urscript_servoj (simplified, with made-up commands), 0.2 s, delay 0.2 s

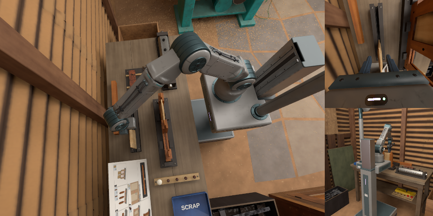R joints -4 42 16 88 -14 53 115, 614 148 233, -1 0 -100, -100 0 1, 43. Torso joints 608. Base. Camera 457 318 1072, -4 -29 -96, -99 13 0
servoj([-0.0707, 0.7256, 0.2854, 1.5286, -0.2382, 0.9276, 2.0057])
rq_move(156)
set_torso([0.608])
set_base([0.000, 0.000, 0.0000])

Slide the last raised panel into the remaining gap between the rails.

servoj([-0.0975, 0.7515, 0.2765, 1.5281, -0.2440, 0.8995, 2.0298])
set_base([0.000, 0.000, 0.0004])
